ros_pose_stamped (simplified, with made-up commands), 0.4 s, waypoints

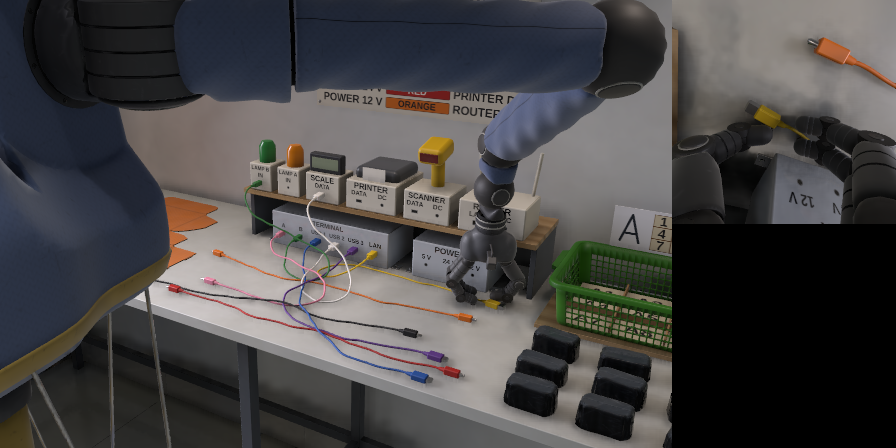R 765 -498 6, 17 5 -98, -26 97 0, 25, tips 0 -25 158, 15 22 160, -15 23 161. Base. Camera -550 -763 662, 85 39 -35, 42 -91 0
pose: {position: {x: 0.7651, y: -0.4975, z: 0.0057}, orientation: {x: -0.128, y: 0.988, z: 0.012, w: 0.089}}
gripper: {position: 0.0249}
thumb: {thumb_x: 0.0000, thumb_y: -0.0249, thumb_z: 0.1581}
index: {index_x: 0.0152, index_y: 0.0219, index_z: 0.1598}
middle: {middle_x: -0.0152, middle_y: 0.0231, middle_z: 0.1606}
base: {forward: 0.0000, left: 0.0000, turn_left: 0.000}

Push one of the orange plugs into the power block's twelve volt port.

pose: {position: {x: 0.7211, y: -0.4914, z: 0.0053}, orientation: {x: -0.129, y: 0.988, z: 0.012, w: 0.089}}
gripper: {position: 0.0258}
thumb: {thumb_x: 0.0000, thumb_y: -0.0248, thumb_z: 0.1580}
index: {index_x: 0.0152, index_y: 0.0236, index_z: 0.1602}
middle: {middle_x: -0.0152, middle_y: 0.0231, middle_z: 0.1596}
base: {forward: -0.0001, left: 0.0000, turn_left: 0.000}
